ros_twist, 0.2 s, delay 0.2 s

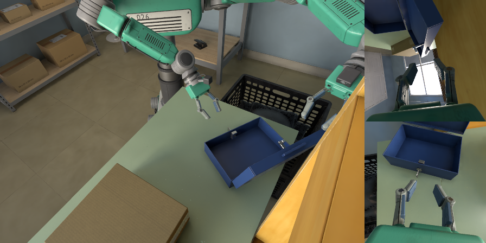R 548 217 94, 55 47 -69, 55 -83 -13, 40. L 753 448 274, 54 -65 -53, 78 63 2, 40. Base. Camera 1100 160 686, -65 -7 -75, -1 100 -9

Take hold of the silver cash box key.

right_twist: {linear: {x: 0.021, y: 0.054, z: -0.052}, angular: {x: 0.03, y: 0.15, z: 0.11}}
right_gripper: {position: 0.040}
left_twist: {linear: {x: 0.045, y: -0.024, z: -0.029}, angular: {x: -0.07, y: 0.04, z: 0.10}}
left_gripper: {position: 0.040}
cmd_vel: {linear: {x: 0.000, y: 0.000}, angular: {z: 0.00}}
